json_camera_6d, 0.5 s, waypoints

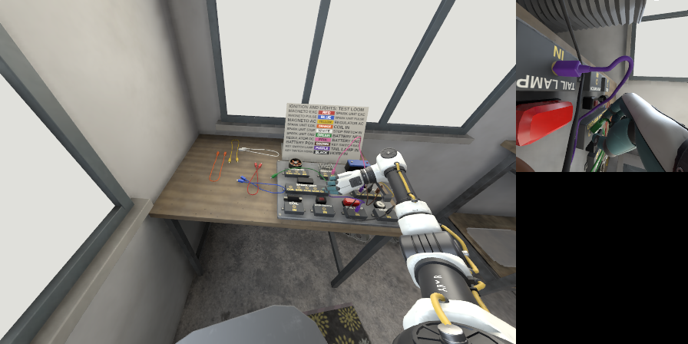R 296 68 734, -48 12 87, -79 36 -49, 7, tips 15 31 124, 15 63 126, 5 44 74, -9 40 66, -21 39 59. Base. Camera 594, 2 -74 -67
{"arm": {"position": [0.296, 0.068, 0.734], "rotation": [0.369, 0.926, 0.075, -0.794, 0.356, -0.493], "gripper": 0.007, "thumb": [0.015, 0.031, 0.124], "index": [0.015, 0.063, 0.126], "middle": [0.005, 0.044, 0.074], "ring": [-0.009, 0.040, 0.066], "little": [-0.021, 0.039, 0.059]}, "base": [0.000, 0.000, 0.000]}

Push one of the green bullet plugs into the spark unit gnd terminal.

{"arm": {"position": [0.296, 0.068, 0.734], "rotation": [0.369, 0.926, 0.075, -0.794, 0.356, -0.493], "gripper": 0.007, "thumb": [0.015, 0.031, 0.125], "index": [0.015, 0.062, 0.126], "middle": [0.006, 0.044, 0.075], "ring": [-0.010, 0.040, 0.066], "little": [-0.021, 0.039, 0.059]}, "base": [0.000, 0.000, 0.000]}
